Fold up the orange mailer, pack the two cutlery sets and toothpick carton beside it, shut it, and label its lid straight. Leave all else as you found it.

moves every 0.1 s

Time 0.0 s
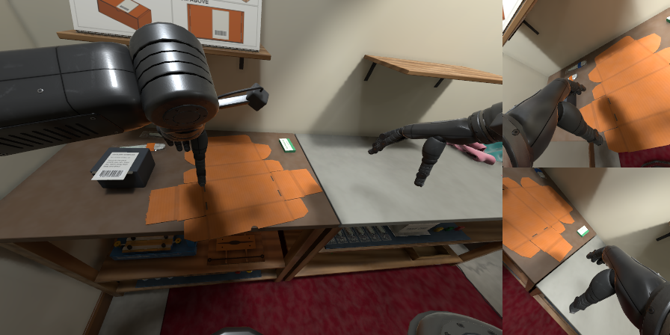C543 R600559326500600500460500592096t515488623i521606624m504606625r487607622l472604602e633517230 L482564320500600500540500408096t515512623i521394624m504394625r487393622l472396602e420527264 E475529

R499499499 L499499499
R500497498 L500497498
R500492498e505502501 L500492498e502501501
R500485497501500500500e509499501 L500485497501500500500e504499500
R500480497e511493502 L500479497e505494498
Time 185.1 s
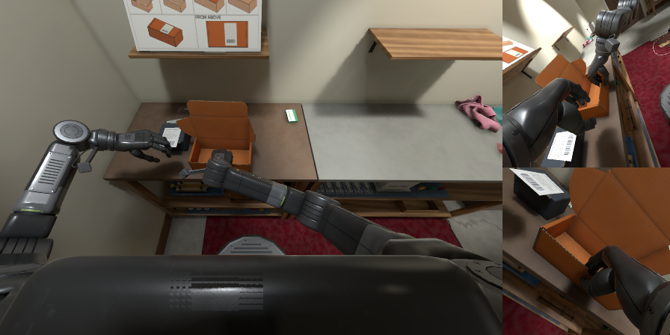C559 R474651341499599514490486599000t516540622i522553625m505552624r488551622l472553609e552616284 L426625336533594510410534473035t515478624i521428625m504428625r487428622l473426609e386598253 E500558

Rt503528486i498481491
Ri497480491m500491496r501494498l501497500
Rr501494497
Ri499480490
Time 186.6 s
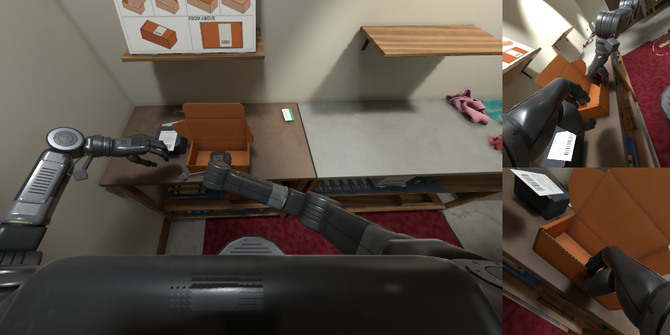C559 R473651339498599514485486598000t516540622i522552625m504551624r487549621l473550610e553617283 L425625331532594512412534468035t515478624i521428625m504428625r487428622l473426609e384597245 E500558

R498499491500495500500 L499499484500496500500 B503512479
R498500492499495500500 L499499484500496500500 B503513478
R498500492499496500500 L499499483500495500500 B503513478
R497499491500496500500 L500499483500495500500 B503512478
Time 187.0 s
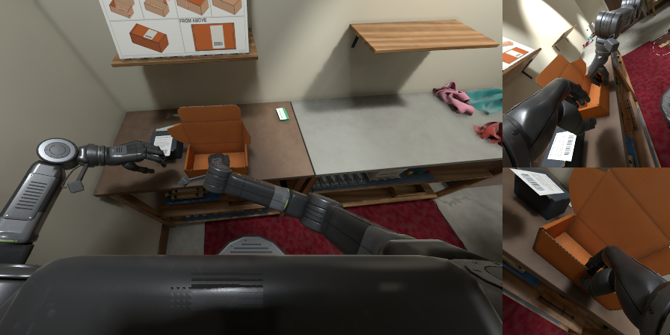C559 R472651335497599513478487597000t516540623i522552625m504550624r487548621l473550610e555617283 L424625325532594514414535462035t515478624i521428625m504428625r487428622l473426609e383596236 E500558

R498499491500495500500 L501500484500496500500 B503512478
R499499492500495500500 L501499485500496500500 B503512480
R499499493500496500500 L501499486499496500500 B503511481
R498499494500497500500 L500500488499496500500 B503509483
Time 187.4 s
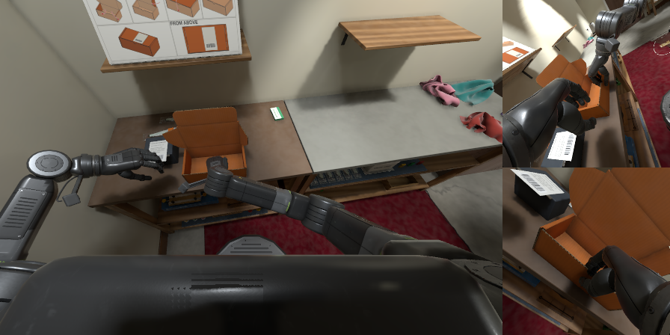C559 R470651332496599513472486595000t516540622i522552625m504550624r487548621l473550610e556618282 L424625318531594516417535457035t515478624i521428625m504428625r487428622l473426609e383596228 E500558

R499499494500497500500 L501499489500497500500 B502508485
R500500496500497500500 L502499491500498501500 B501507488
R501500496 L502499493 B501506491
R501499498500499500500 L501499496500499500500 B501503494
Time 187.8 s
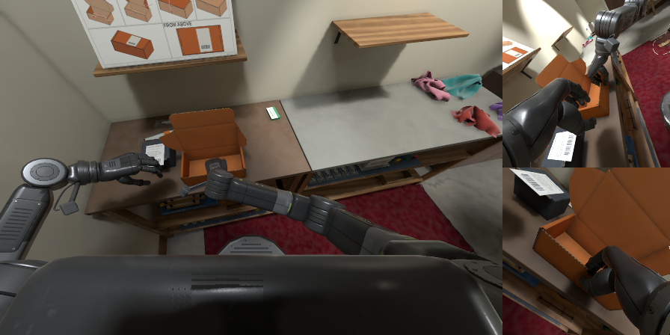C559 R470651330496599513468486594000t516540622i522552625m504550624r487548621l473550610e557618282 L424625315529594517418534454035t515478624i521428625m504428625r487428622l473426609e384596223 E500558

hold
R501499500
R501499500t501528486i497480490 L502499500
hold
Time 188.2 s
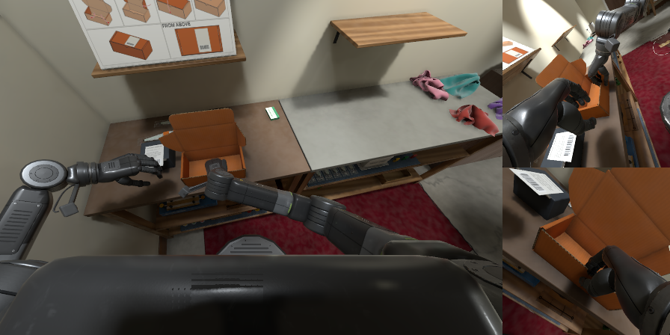C559 R470651330496599513468486594000t516540623i522552625m504550624r487548621l473550610e557618282 L424625314530594517418534454035t515478624i521428625m504428625r487428622l473426609e385596222 E500558

hold
hold
hold
hold
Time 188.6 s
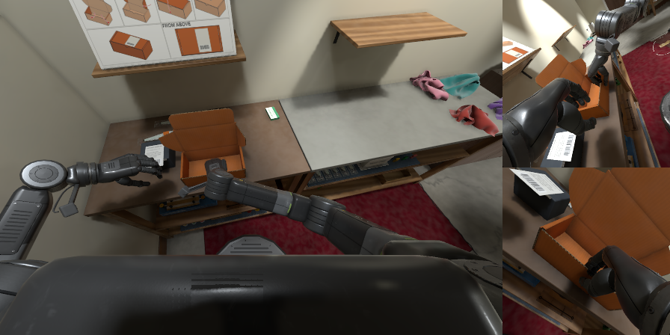C559 R470651330496599513468486594000t516540623i522552625m504550624r487548621l473550610e557618282 L424625314530594517418534454035t515478624i521428625m504428625r487428622l473426609e385596222 E500558

R507496503 L504499509500501500500
R513492507 L506499518500502500500
R522493513500499500500 L507499523500503500500
R529497517 L508499523500503499500
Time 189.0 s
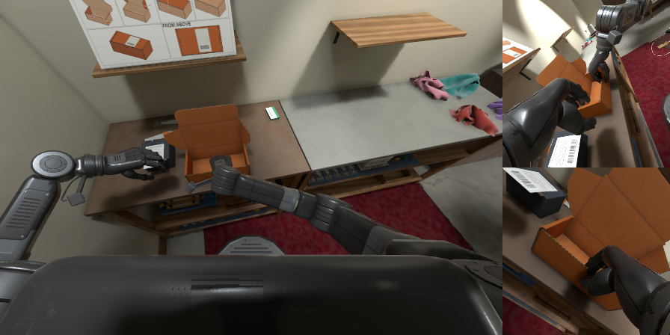C559 R476649333496599513467486593000t516540623i522552625m504551624r487548621l473550610e561618283 L426625321531594516417535456035t515478624i521428625m504428625r487428622l473426609e384596229 E500558

R533499518500499500500 L508499523501503499500
R533499518500499500500 L508499522501503499500
R533500518500499500500i497479489e529493505 L507499522501503500500
R533500518500499500500 L507499522501503500500
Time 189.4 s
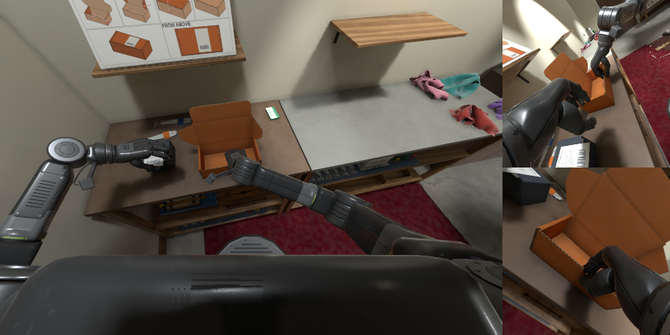C559 R489649340495599513466486593000t516540622i521552625m504551624r487548621l473550610e573616284 L429625330532593515415536460035t515478624i521428625m504428625r487428622l473426609e384598239 E500558

R533500518 L508499522500502499500
R531500517500499500500 L508499522500502499500
R522504512 L507499522501503499500
R512507506 L507499520
